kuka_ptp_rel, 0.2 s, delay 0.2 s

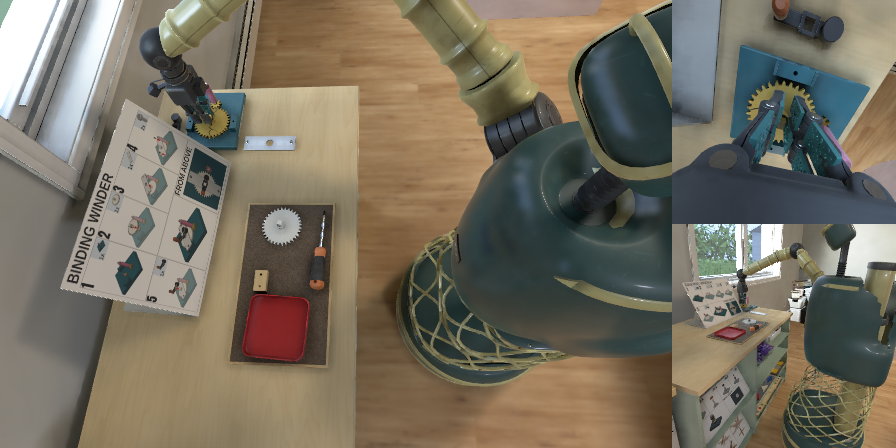R joints 135 31 19 83 -41 -62 16, 847 -394 816, 1 -1 -100, -3 -100 1, 11. Torso joints 405. Base. Camera 395 270 1668, 8 -37 -93, -100 -2 -8

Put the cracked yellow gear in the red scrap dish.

PTP_REL {A1 2.88, A2 0.69, A3 -0.01, A4 2.66, A5 -0.58, A6 -0.85, A7 1.07}
GRIP(0.0)
